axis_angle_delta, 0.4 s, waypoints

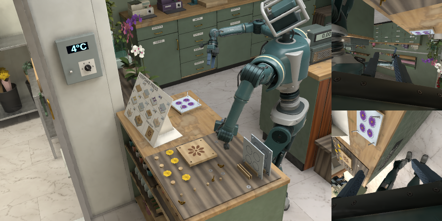R 526 -93 1069, -16 55 -82, 19 -80 -57, 110. L 161 415 1037, 37 -87 -32, 93 34 15, 35. Base. Camera -448 1700 2034, 52 -67 -54, -82 -57 -9

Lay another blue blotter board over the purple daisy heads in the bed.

right position: 0.0 0.0 0.0
left position: -12.1 7.7 2.7; rotation: 0.30 0.58 0.76 26.5
base: 0.0 0.0 0.0
